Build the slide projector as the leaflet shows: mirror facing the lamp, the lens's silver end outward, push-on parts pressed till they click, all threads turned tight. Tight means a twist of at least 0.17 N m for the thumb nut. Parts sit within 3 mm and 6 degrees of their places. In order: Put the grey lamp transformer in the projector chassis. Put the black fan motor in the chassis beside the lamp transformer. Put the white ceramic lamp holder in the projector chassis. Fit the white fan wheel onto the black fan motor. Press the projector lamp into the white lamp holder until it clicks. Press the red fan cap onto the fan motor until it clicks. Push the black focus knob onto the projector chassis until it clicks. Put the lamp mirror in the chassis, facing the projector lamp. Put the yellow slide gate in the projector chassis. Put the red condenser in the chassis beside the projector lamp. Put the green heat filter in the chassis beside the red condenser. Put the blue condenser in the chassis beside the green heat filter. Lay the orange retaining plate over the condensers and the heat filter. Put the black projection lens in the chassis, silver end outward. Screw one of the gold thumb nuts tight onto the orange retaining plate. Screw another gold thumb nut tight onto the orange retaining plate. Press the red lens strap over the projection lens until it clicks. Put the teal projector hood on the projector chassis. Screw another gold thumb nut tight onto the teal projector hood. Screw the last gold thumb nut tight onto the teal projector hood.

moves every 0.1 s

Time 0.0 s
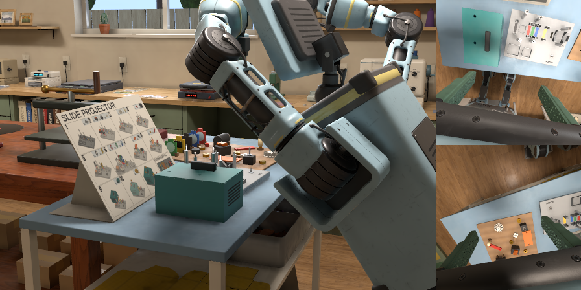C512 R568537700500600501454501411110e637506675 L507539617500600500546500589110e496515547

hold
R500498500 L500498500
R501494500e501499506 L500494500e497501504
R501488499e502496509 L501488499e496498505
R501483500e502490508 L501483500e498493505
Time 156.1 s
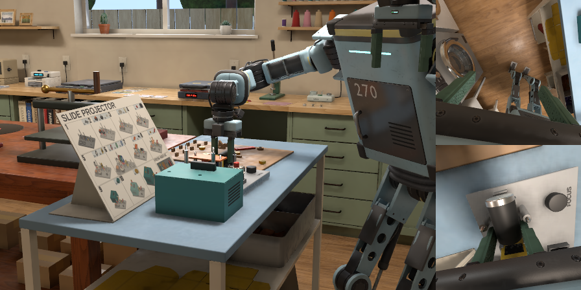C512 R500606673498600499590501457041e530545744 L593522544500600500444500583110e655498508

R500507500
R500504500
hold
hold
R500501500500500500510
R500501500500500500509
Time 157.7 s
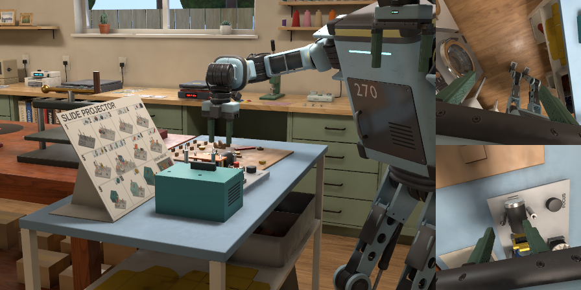C512 R498592682498600500590501457050e531539750 L593522544500600500444500583110e655498508

R488506546
R488511547500501499500
R488514547
R487516546
R488517546
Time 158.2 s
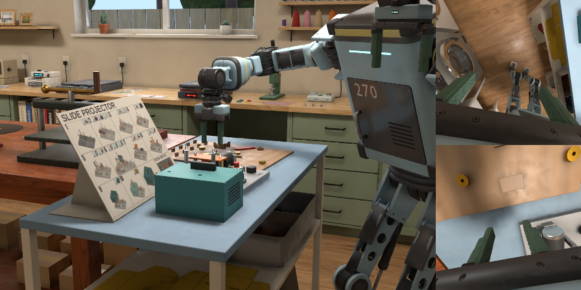C512 R491599707500600500590500456050e541534763 L593522544500600500444500583110e655498508

R488517546500501500500
R488516545
R489515542
R491513535
R493510526
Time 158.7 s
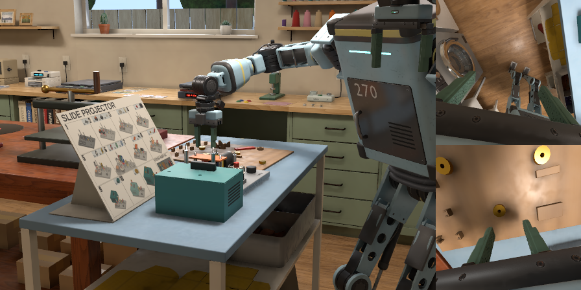C512 R485606727500600500589500455050e547530769 L593522544500600500444500583110e655498508

R496506516
hold
hold
hold
R502508505501501500491
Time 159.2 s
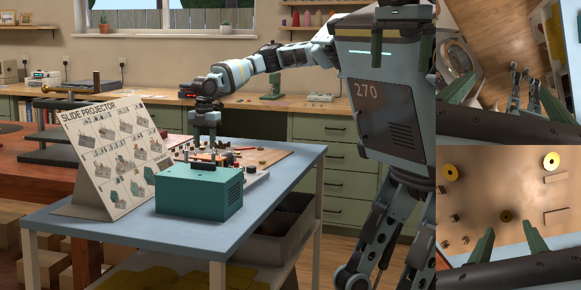C512 R484608732500600500589500455050e548530769 L593522544500600500444500583110e655498508

R504516509
R504520508501501500500
R501518503
R500511499
R500504500
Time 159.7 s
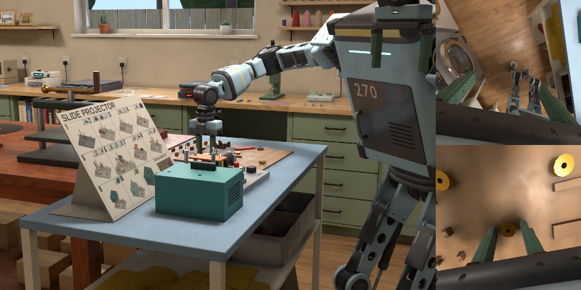C512 R485616734500600501589501454041e548532769 L593522544500600500444500583110e655498508

hold
hold
R500500499500500500460
hold
hold
R500500500
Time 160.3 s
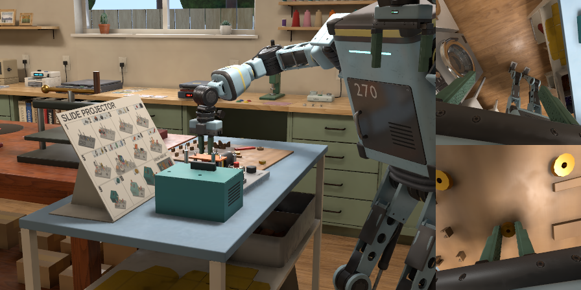C512 R485616734500600501589501454024e548532769 L593522544500600500444500583110e655498508

R500499500
R500491498500499500500
R500483493500497500500
R499479483500491500500e496494498
R498480473500486500500
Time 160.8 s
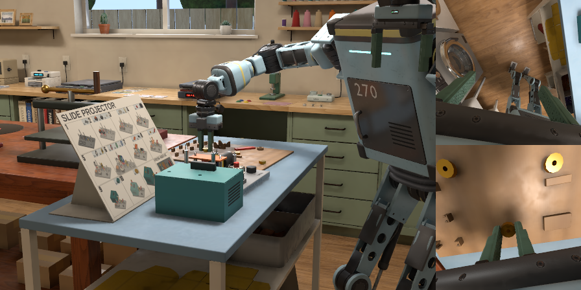C512 R485610731500600501592501460024e547530769 L593522544500600500444500583110e655498508

R497482467500483500500
R498486465500482500500
R497486464500482500500
R498488464500482499500
R497488464500481500500
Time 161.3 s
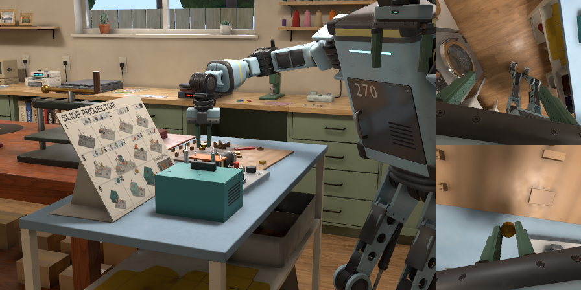C512 R484602712500600501600500491024e541534762 L593522544500600500444500583110e655498508

R497488464500481500500
R497488464499482500500
R498488464499482500500
R498488464500481500500
R497488464500481500500
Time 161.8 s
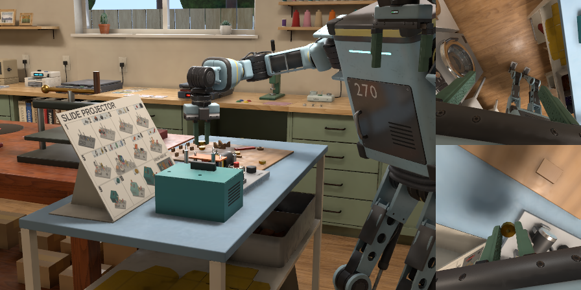C512 R483595691499600501595500530024e532538752 L593522544500600500444500583110e655498508

R497489464500482500500
R497488464500482500500e483499475
R498488464500481500500
R498488464499482500500
R498489464499482500500
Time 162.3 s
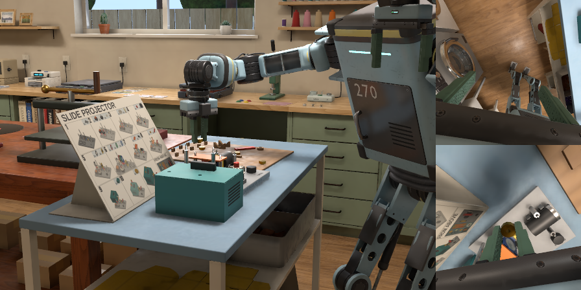C512 R482589671500600500580500560024e524538738 L593522544500600500444500583110e655498508

R497490465500482500500
R497493467500483500500
R498497470499485500500
R499503478499488500500
R499508485500489500500
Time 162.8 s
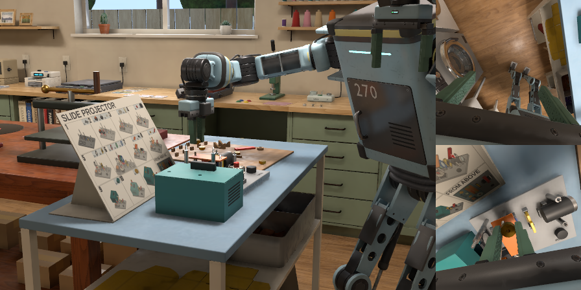C512 R481587656500600500560500580024e519539724 L593522544500600500444500583110e655498508

R499507493500476500500
R500503498500459501500
R500500500499451501500
R500499500499450500500e499493501
R500499500500450500500
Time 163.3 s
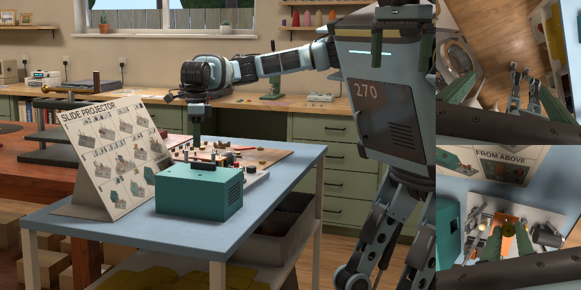C512 R481588655500600500487500599024e518538722 L593522544500600500444500583110e655498508

R500499500500450500500
R501501500500449500500
R500500500499453500500
R500500500499470500500
R499500501500489500500
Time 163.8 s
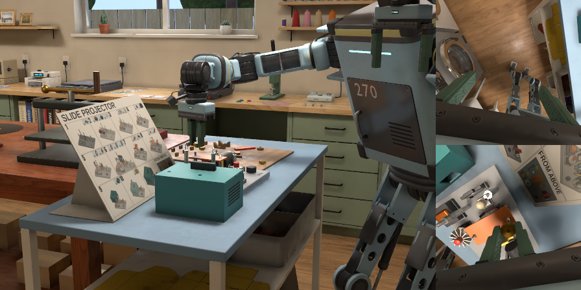C512 R481589655500600499424500565024e518537723 L593522544500600500444500583110e655498508

hold
R500500500500500500500
R500500499500499500500
R499501499500497500500
R498502498500494501500
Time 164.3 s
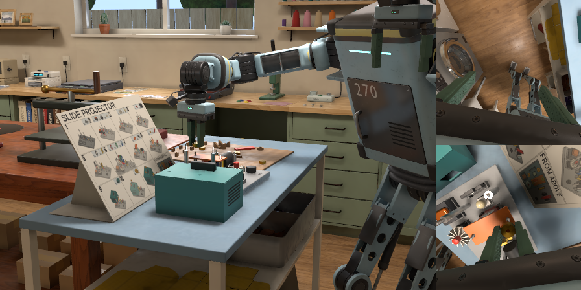C512 R480589655500600500422500563024e518537722 L593522544500600500444500583110e655498508

R498504497500493501500
R499506497500493501500
R499508499
R499508500
R500509500
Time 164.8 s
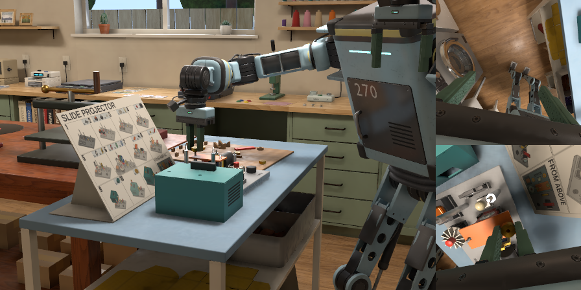C512 R480592654499600500417499556024e518538721 L593522544500600500444500583110e655498508

R500509500500504500500
R500506500500522500500e500501499
R500501499500543500500e500500499
R500501499500553500500
R500501499500555500500
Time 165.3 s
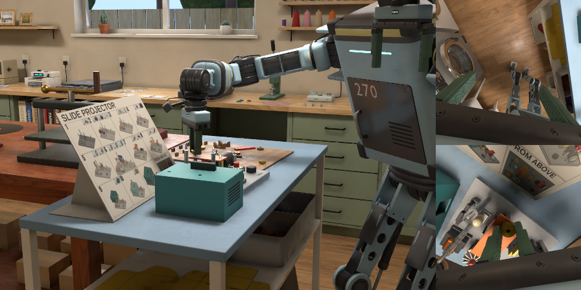C512 R480594654499600500457499590024e518539721 L593522544500600500444500583110e655498508

R500501499500555500500
R500501499500555500500
R500501499500555500500e500503499
R499501500499555500500
R499501500499555500500
